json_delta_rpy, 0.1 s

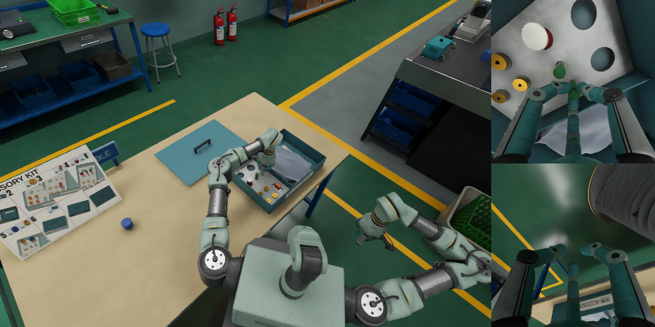R 330 -282 149, 0 0 -100, 1 100 0, 27, tips 0 -21 146, 19 11 147, -19 11 147. L 626 159 62, 2 7 -100, 54 84 7, 13, tips 0 15 146, 12 -6 146, -13 -7 146. Base. Camera -182 113 1062, 63 11 -77, 23 -97 5

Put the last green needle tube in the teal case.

{"left": {"position": {"x": 0.9, "y": -0.1, "z": -1.9}, "grip": 0.00}}
